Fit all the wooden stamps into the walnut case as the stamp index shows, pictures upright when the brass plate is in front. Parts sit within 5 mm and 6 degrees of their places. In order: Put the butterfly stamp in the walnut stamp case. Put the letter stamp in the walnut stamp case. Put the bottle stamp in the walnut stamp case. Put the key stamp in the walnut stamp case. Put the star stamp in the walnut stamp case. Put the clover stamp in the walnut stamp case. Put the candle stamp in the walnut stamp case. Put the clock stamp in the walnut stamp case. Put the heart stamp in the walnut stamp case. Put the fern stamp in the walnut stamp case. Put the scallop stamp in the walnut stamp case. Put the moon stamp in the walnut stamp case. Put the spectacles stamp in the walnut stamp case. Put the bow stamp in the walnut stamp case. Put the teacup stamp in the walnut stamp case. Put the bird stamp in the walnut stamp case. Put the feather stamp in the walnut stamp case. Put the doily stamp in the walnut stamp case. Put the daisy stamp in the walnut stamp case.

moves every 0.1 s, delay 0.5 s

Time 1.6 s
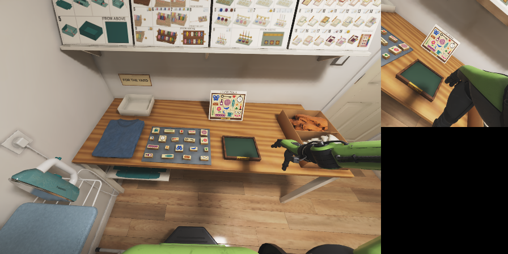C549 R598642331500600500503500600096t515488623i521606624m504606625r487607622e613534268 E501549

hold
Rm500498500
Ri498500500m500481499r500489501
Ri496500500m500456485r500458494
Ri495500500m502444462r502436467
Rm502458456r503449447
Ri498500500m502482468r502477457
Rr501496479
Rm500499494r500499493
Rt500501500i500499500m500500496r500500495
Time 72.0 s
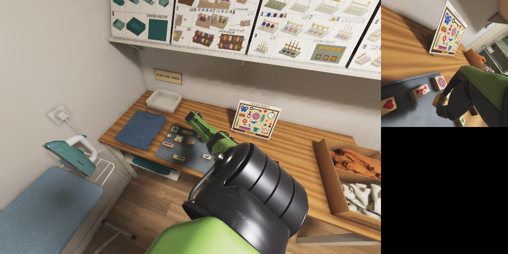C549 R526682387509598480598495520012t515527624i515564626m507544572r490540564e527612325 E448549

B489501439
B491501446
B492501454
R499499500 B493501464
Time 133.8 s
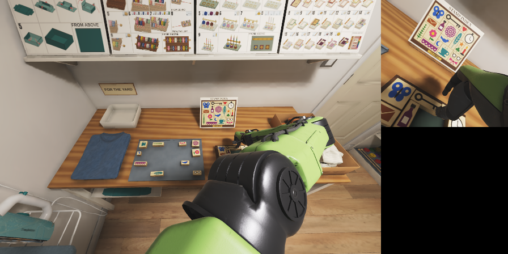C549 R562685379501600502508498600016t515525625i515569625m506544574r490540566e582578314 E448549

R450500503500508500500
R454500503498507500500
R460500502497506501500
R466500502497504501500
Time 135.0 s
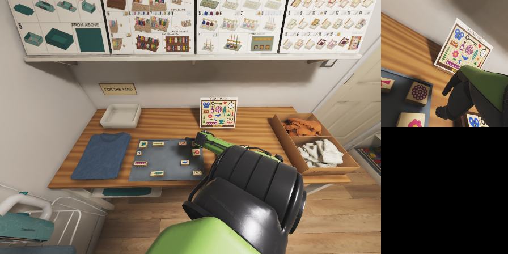C549 R514685381503600504532495594016t515525625i515569625m506544574r490540566e557614307 E448549

B516500534
R497500501 B524501551
R495501502 B529502563
B532502568
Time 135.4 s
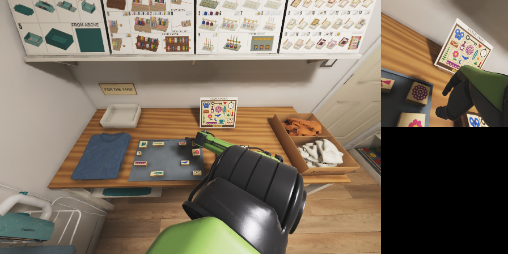C549 R514685381503600504532495595016t515525625i515569625m506544574r490540566e556614307 E448549

B532502567
B530502562
B525502553
B518501537
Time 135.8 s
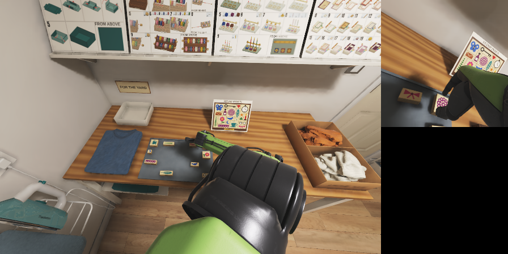C549 R514685381502600504532495595016t515525625i515569625m506544574r490540566e556614307 E448549

R501499499 B509501519
R503499498
R504499498
hold
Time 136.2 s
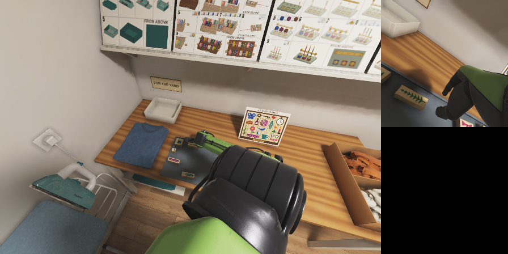C549 R514685381503600504532495595016t515525625i515569625m506544574r490540566e557614306 E448549

hold
hold
hold
hold
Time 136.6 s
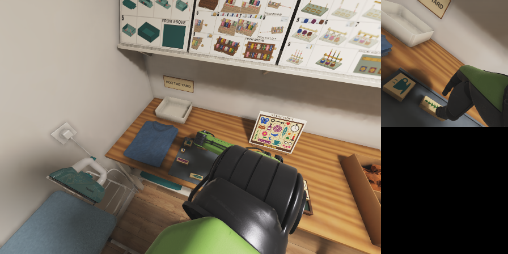C549 R514685382503600504532495595016t515525625i515569625m506544574r490540566e556614307 E448549

R501499499
hold
B500500500
R499505501t500499499i500502500
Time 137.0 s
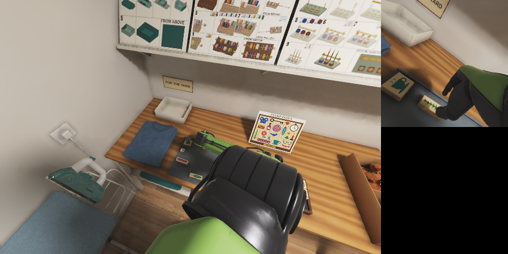C549 R514685381503600504532495595016t515525625i515569625m506544574r490540566e557614306 E448549

R500512501499500501500
R500518501498500501500
R500520501498500501500t500499500
R500518501498500501500
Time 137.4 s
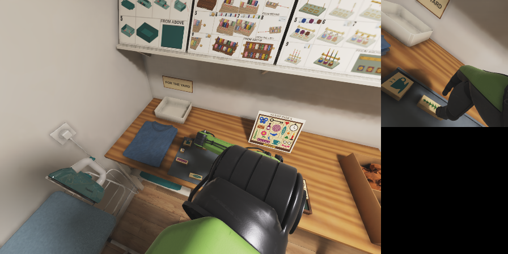C549 R514685381503600504532495595016t515525625i515569625m506544574r490540566e557614307 E448549

R500514501499500501500
R500509499499500501500
hold
R500500500
